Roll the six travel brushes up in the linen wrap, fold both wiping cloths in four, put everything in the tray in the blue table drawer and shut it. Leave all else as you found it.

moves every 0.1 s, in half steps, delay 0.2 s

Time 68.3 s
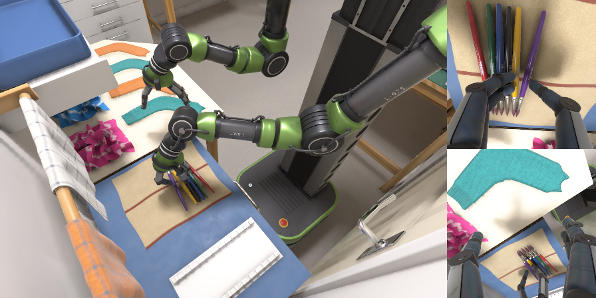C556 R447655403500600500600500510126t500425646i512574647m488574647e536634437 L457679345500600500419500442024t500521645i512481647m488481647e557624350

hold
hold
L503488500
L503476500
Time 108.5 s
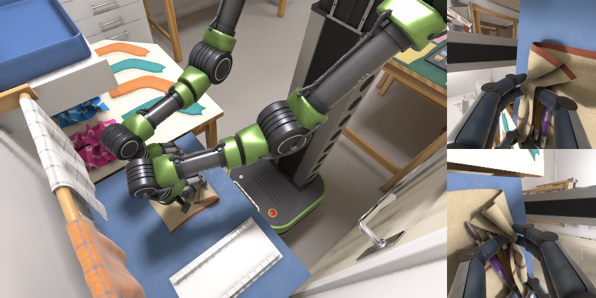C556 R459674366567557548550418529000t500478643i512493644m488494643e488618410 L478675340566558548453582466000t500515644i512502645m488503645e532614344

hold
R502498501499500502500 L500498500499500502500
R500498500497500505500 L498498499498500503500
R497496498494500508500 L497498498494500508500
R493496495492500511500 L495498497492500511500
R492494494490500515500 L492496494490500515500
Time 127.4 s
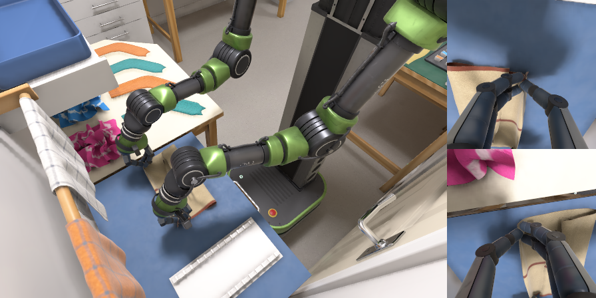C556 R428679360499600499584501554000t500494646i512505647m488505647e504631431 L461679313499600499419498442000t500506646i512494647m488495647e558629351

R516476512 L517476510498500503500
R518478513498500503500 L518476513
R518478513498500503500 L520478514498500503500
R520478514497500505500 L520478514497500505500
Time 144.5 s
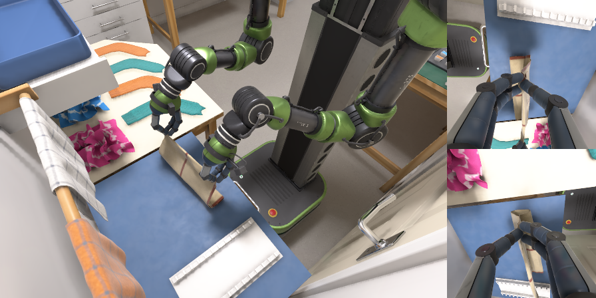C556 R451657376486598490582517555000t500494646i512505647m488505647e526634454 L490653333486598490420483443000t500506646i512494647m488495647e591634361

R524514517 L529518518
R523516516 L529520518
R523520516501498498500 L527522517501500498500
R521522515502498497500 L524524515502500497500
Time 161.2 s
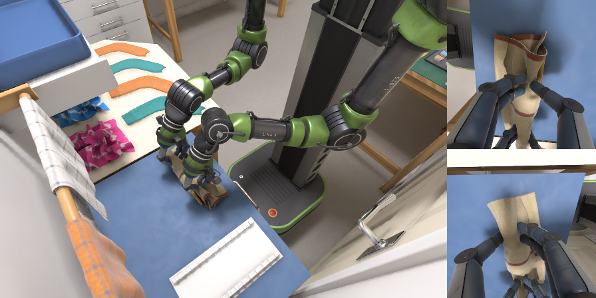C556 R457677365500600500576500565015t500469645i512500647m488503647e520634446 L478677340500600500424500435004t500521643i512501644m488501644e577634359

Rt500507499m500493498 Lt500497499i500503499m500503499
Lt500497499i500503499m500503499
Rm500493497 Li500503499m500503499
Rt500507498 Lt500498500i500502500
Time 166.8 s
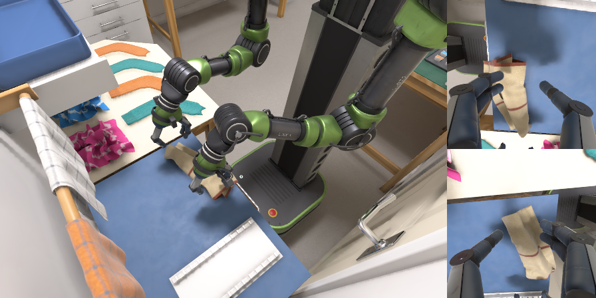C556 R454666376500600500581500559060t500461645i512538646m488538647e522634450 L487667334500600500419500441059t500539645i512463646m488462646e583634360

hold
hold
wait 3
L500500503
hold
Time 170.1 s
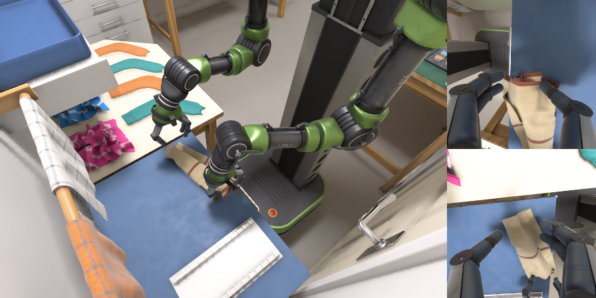C556 R454666377500600500582500558060t500461645i512538646m488538647e523634451 L499680339521597515421526444059t500538645i512463646m488462646e584634360

L493500493
L490500490
L486500488t500502500
L483500486
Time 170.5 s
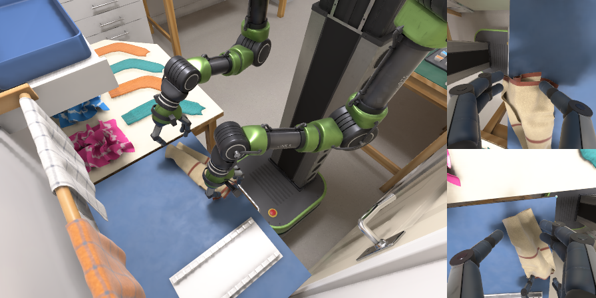C556 R454666377500600500582500558060t500461645i512538646m488538647e523634450 L498680338521597515421526444058t500538645i512463646m488462646e584634360

L482500484
L482500484t500502501
L483500483t500502501
L483500483
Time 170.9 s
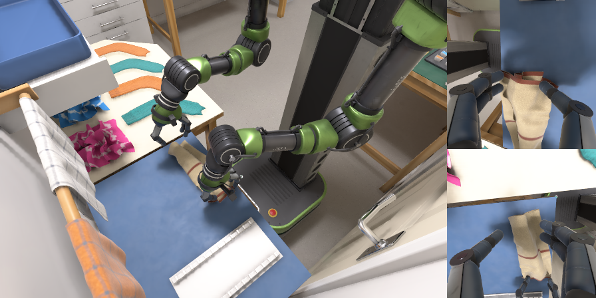C556 R454666377500600500582500558060t500461645i512538646m488538647e523634450 L494680335521597515421526444059t500538645i512463646m488462646e579634358

L483502483t500503500
L483502483t500503500
L483502483
L482500484
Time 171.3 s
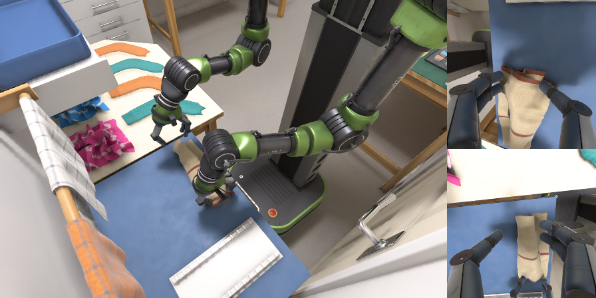C556 R454666377500600500582500558060t500461645i512538646m488538647e523634451 L491680332521597515421526444058t500538645i512463646m488462646e576634357

L482502484
L483502483
L483500483t500504500
L484498484
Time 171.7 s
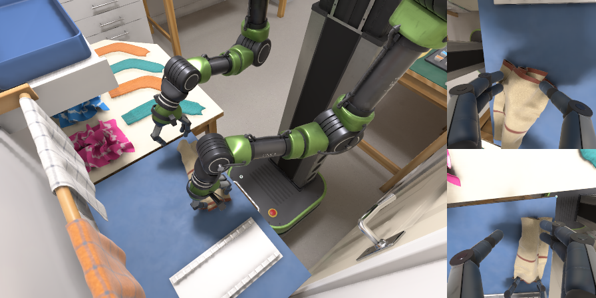C556 R454666377500600500582500558060t500461645i512538646m488538647e523634451 L487680329521597515421526444059t500538645i512463646m488462646e571633355

L488492489
L495484494
L498476499
L502472501t500498500
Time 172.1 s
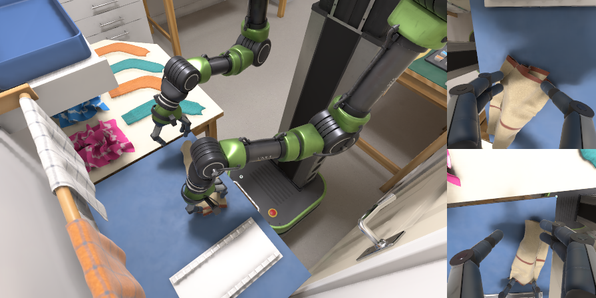C556 R454666377500600500582500558060t500461645i512538646m488538647e523634451 L485679326521597515421526444062t500541645i512463646m488462646e569632354

L502470501
L502472501t500497500
L502474501
L502480501
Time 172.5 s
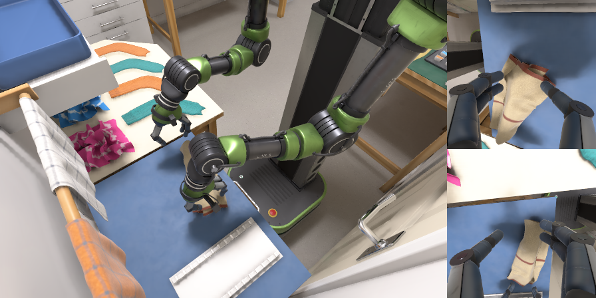C556 R454666377500600500582500558060t500461645i512538646m488538647e523634451 L485675326521597515421526444061t500540645i512463646m488462646e568632354

L502484501
L500488500
hold
hold
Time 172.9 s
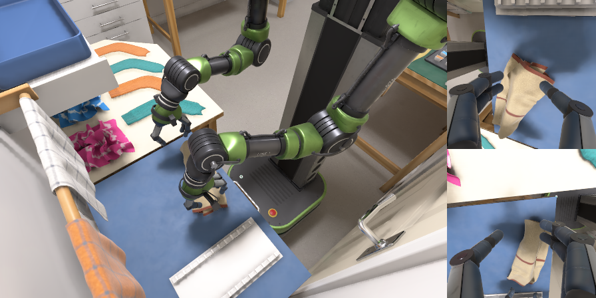C556 R454666377500600500582500558060t500461645i512538646m488538647e523634451 L485671326521597515421526444059t500539645i512463646m488462646e567632354

hold
R504500501t500504500i500496500m500496500 L503500502499500502500t500496500i500504500m500504500
R507500500500502500500t500512500i500488500m500488500 L505500503t500488500i500512500m500512500
R514502500t500512500m500488500 L508500506498502503500t500488500
R519504501500504500500t500512500i500488500m500487500 L511500505497502505500t500488500i500512500m500512500
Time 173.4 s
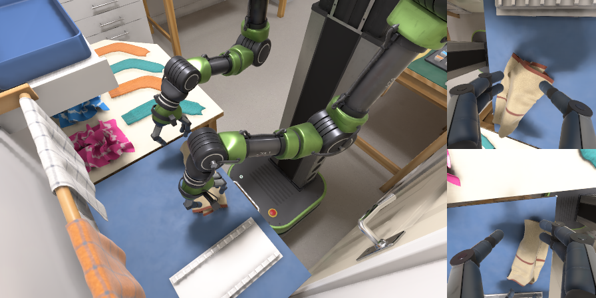C556 R454667377500600500582500558057t500463645i512536646m488536647e523634451 L485671326521597515421526444056t500537645i512465646m488464646e567632354

R526506501500506500500t500512500i500488500m500488499 L514500508494502508500t500488500i500511500m500512500
R529506501500508500500t500503499i500498500m500497499 L516502509494502508500t500497500i500502500m500502500
R530508502500508500500t500506498i500496499m500495498 L517502510493504510500t500494498i500505499m500504499
R532508500500506500500t500501500i500499500m500499500 L516502509495504511500t500499500i500501500m500501500
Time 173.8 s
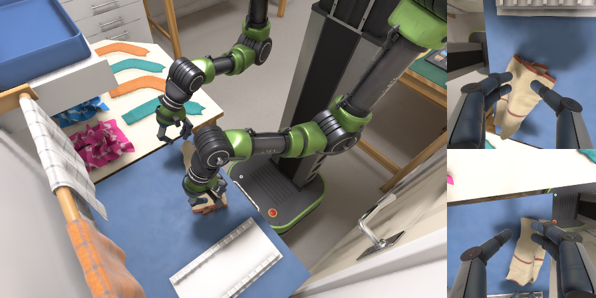C556 R458667377500600500583500555026t500478646i512522647m488521647e524634452 L487671327518598512420522444026t500522646i512479647m488479646e570633355

R529508501500506500500t500504500i500497500m500497500 L516502509496504509500t500496499i500503499m500503499
R532508500500506500500t500505499i500495499m500496499 L515502510496504509500t500499501i500502501m500502501
R530508502500508500500t500501501i500498501m500498501 L515502510494504508500t500499500i500501500m500501500
R532508500500508500500t500501500i500499500m500499500 L516502512493504510500t500496499i500503500m500503500
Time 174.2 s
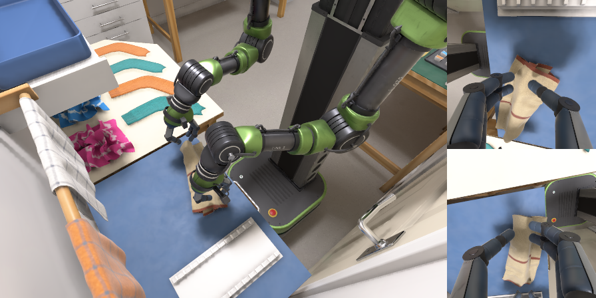C556 R463669377500600500586500552021t500481645i512520646m488519646e526634455 L489672329512599509417515446022t500519645i512481646m488480646e577634357

R529508501500508500500t500503500i500497500m500498500 L517502510493504510500t500499500i500501500m500501500
R530510499500506500500t500499500i500499500m500500501 L517504510494504508500t500497499i500503499m500503499
R529512501500506500500m500500501 L516506509494502508500t500501500i500501500m500501500
R529514501500506500500t500498501 L514508508494502508500t500502501i500500501
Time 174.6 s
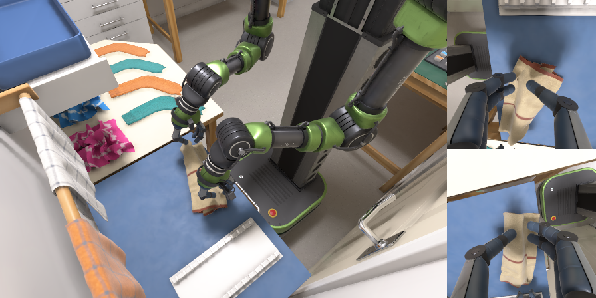C556 R468671377500600500588500547016t500484645i512517646m488516646e527634458 L492672330506600504415508447018t500517645i512483646m488482646e583634359

R526516501500506500500 L514512508496502509500t500502501i500499501
R522520501500506500500 L511514508497504508500
R516524502 L508520506
R509528501 L505524503
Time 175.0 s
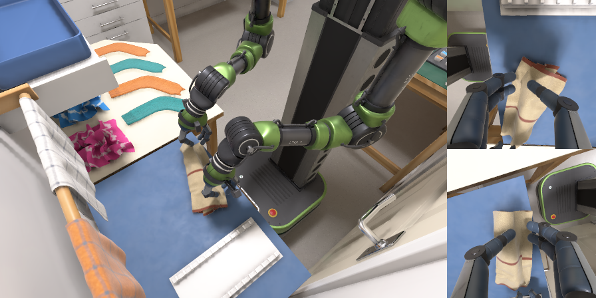C556 R473673377500600500590500544018t500482645i512517646m488517647e528633460 L494674332501600501414502448018t500518645i512483647m488483646e590634361

R504530501 L503530502499500502500
R503530500 L502530501
R503526500 L502526501
R502522501 L502520501
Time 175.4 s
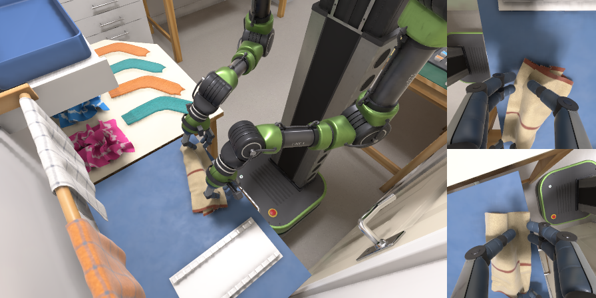C556 R474680377500600500590500543018t500482646i512517646m488517647e528633462 L494680332500600500414500449018t500518645i512483647m488483646e593634362

R502516501 L502516501
R502512501 L502512501
hold
hold
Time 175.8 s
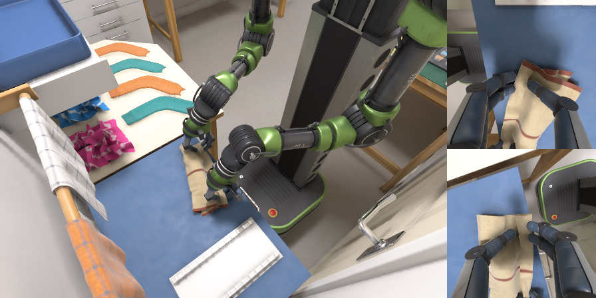C556 R475683377500600500590500543018t500482646i512517646m488517647e528633462 L494683332500600500414500449018t500518645i512483647m488483646e593634362

Rt500499500m500501500
Lt500501501
hold
hold
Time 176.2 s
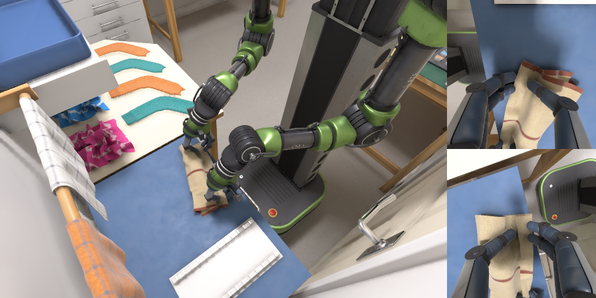C556 R475683377500600500590500543018t500482646i512517646m488517647e528633462 L494683332499600500414500449018t500518645i512483647m488483646e593634362

hold
Ri500501500 Lt500502500
Rm500502500 Li500500499
hold
hold
Ri500501501 Lt500502501
Rm500501501 Li500500501
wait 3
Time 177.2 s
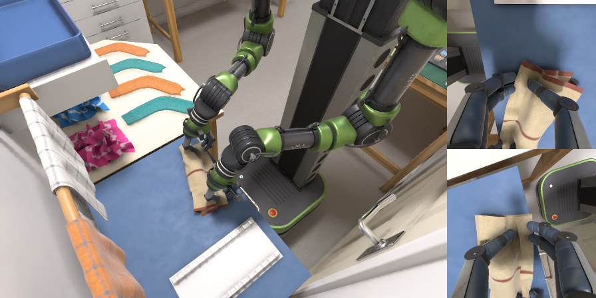C556 R475683377500600500590500543019t500482645i512517646m488518646e528633462 L494683332499600500414499449019t500518645i512483646m488483646e593634362

hold
hold
Ri500502501 Lt500502501
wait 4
Ri500502500
hold
hold
Rt500502500i500499500m500498500 Lt500499501i500503500m500501501
Rt500505500i500496500m500495500 Lt500495500i500506499m500504500
Ri500495500 Lt500495500i500506500
Rt500505500i500495500m500495500 Lt500494500i500505500m500505500
Rt500505500i500495500m500495500 Lt500495500i500505500m500505500
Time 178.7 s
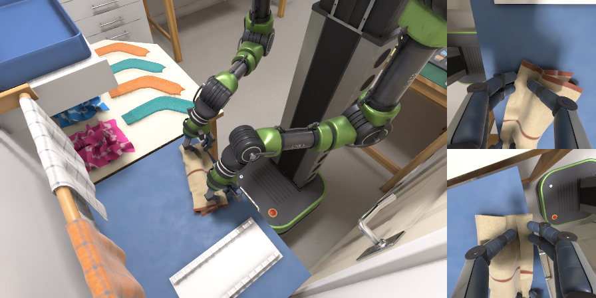C556 R475683377500600500590500543014t500485645i512516646m488515646e528633462 L494683332499600500414499449013t500516646i512486647m488485647e593634362

Rt500505500i500495500m500495500 Lt500495500i500505500
Rt500505500i500495500m500495500 Lt500495500i500505500m500505500
Rt500505500i500495500m500495500 Lt500495500i500505500m500505500
Rt500505500i500495500m500495500 Lt500495500i500506500m500505500
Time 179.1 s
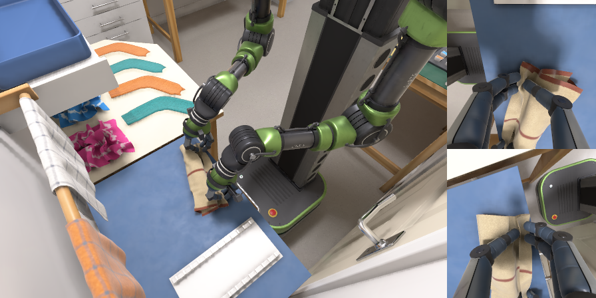C556 R475683377500600500590500543005t500489646i512511647m488510647e528633462 L494683332499600500414499449003t500510645i512491647m488489647e593634362

Rt500505500i500495500m500495500 Lt500497500i500506500m500506500
Rt500506500i500494500m500494500 Lt500500499i500507499m500506499
Rt500501499i500494499m500493499 Lm500507499
Rt500505498i500496498m500496498 Lt500492497i500507497m500506497
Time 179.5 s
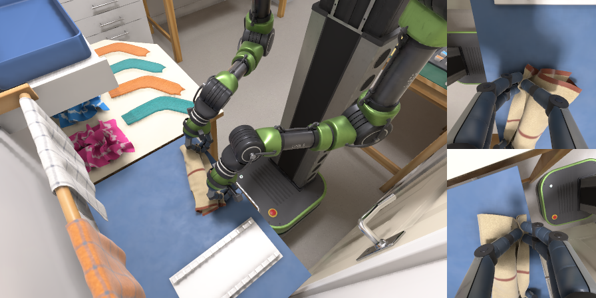C556 R475683377500600500590500543000t500493646i512507647m488507647e528633462 L494683332499600500414499449000t500508647i512494648m488492648e593634362

Rt500512494i500491496m500491495 Lt500485494i500510495m500509495
Rt500519491i500488494m500487493 Lt500480491i500514493m500513493
Rt500520490i500486493m500485493 Lt500480490i500515492
hold
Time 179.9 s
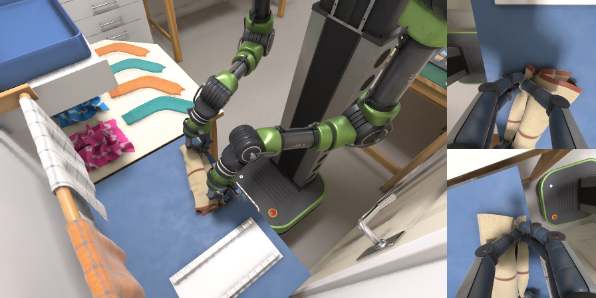C556 R475683377500600500590500543000t500494646i512505647m488505647e528633462 L494683332499600500414500449000t500508646i512495648m488495647e593634362

Rm500485493
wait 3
R500500503 L503500500
R500496503 L501496498
R500488500 L501490498
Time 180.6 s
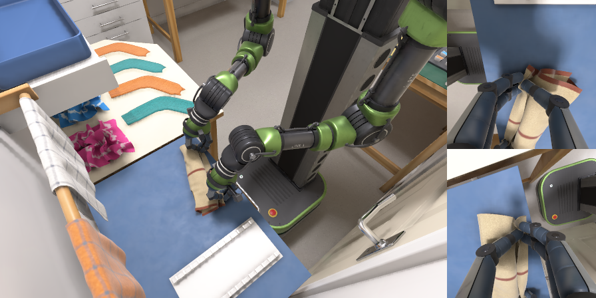C556 R475683377500600500590500543000t500495646i512504647m488505647e528633462 L494683332499600500414499449000t500508646i512495648m488495647e593634362

R500480500 L498482499
R498474499 L498474499t500482491
R498470499 L498468499
R497468498 L497466498
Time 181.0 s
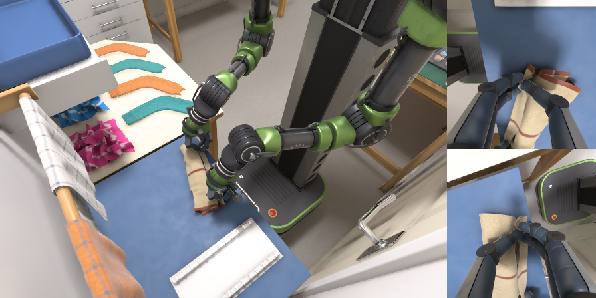C556 R474681377500600500590500543000t500495646i512504647m488505647e528633462 L494682332500600500414500449000t500507646i512495648m488495647e593634362

R492466497 L492468497
R489468495 L491470496
R486472495 L486472495
R485474494 L482474494
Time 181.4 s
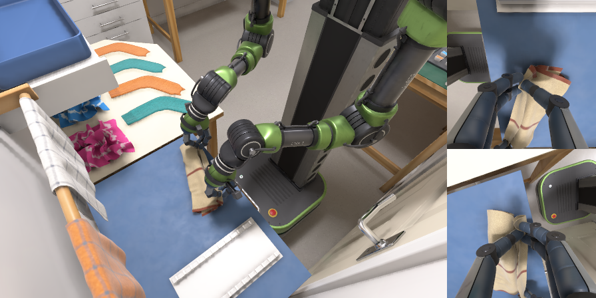C556 R474676377500600500590500543000t500495646i512504647m488505647e527633460 L493676331500600500414500449000t500507646i512495648m488495647e591634361

R482474494 L480474493
R480476493 L480476493
R479476492 L479476492
R479476492 L479478495
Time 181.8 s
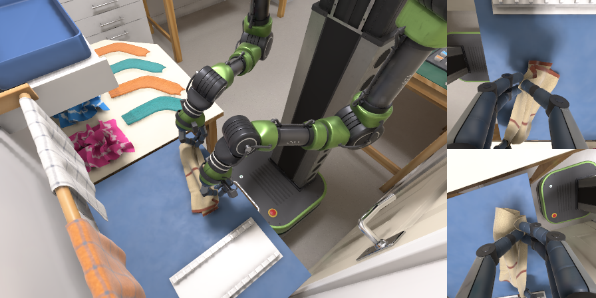C556 R471671375500600500590500543000t500495646i512504647m488505647e526634457 L490671330500600500414500449000t500507646i512495648m488495647e587634360

R480476491 L479478495
R483480493 L482480494
R485482494 L485482494
R489486495 L488486496
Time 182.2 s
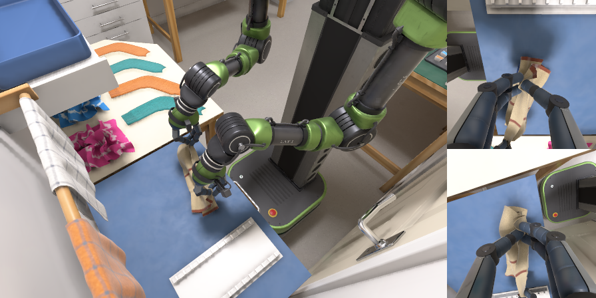C556 R466667374500600500590500543000t500495646i512504647m488505647e524634453 L486667329500600500414500449000t500507646i512495648m488495647e582634359

R492490497 L491490499
L496494499
hold
hold
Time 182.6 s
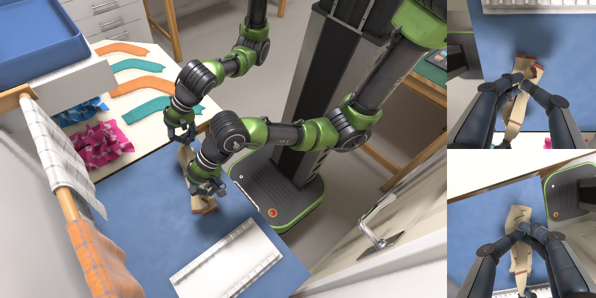C556 R464664372500600500590500543000t500495646i512504647m488505647e523634450 L483665328500600500414500449000t500507646i512495648m488495647e579634358

L502498501
hold
hold
R498500499 L498500499
R494500498 L494500498500498500500
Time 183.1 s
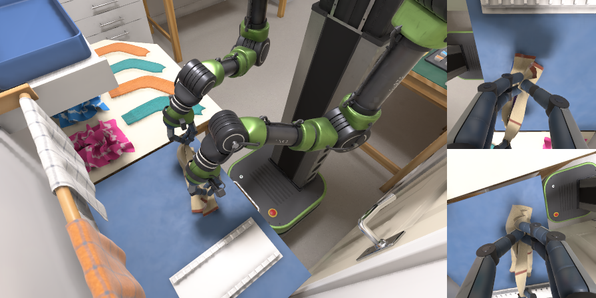C556 R464664372500600500590500543000t500495646i512504647m488505647e523634450 L483664328500600500414500449000t500507646i512495648m488495647e578634358

R486502495 L489500495
R480504493 L483502493500496500500
R474506491500498500500 L477504491500496500500
R473506490 L471504489500494500500
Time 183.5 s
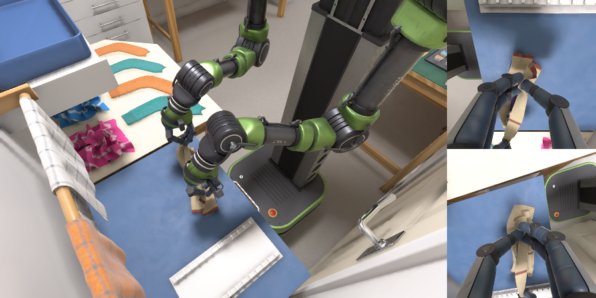C556 R461664371500600500590500543000t500495646i512504647m488505647e521634449 L481665327500600500414500448000t500507646i512495648m488495647e576634357

R471508489 L469504488500494500500
R468508490499498502500 L470504486500494500500
R468508490 L470504486499494502500
R469506488499496502500 L470506486
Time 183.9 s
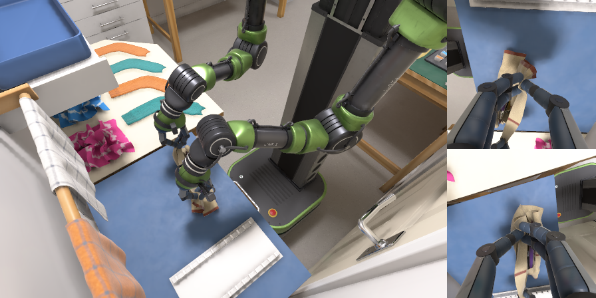C556 R457666370500600500590500544000t500495646i512504647m488505647e520634446 L476665325500600501416500446000t500507646i512495648m488495647e572633356

R471508489 L472506487499496502500
R470510486500498500500 L475508487
R470512486500498500500 L475510487500496500500
R470512486 L476512485
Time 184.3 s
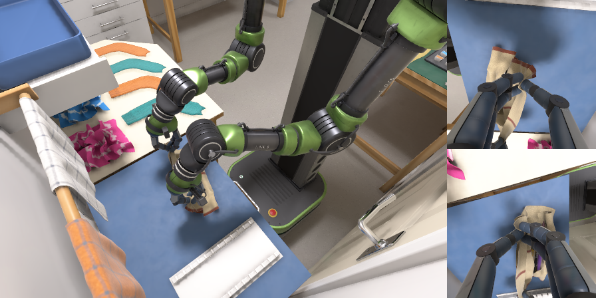C556 R451667367500600500589500546000t500495646i512504647m488505647e517634443 L471667322500600500418500443000t500507646i512495648m488495647e567632355

R470512486500498500500 L476512485
R473512486500498500500 L479514485
R474514484499496502500 L479514485
R474514484 L479514485
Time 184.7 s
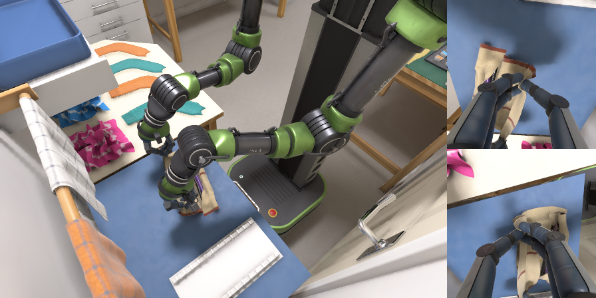C556 R445670365500600500588500547000t500495646i512504647m488505647e514633439 L466669320500600500419500442000t500507646i512495648m488495647e562631353

R473514486 L479516488
R473514486500498500500 L479516488
R473514486 L480516486
R474514484500498500500 L480516486
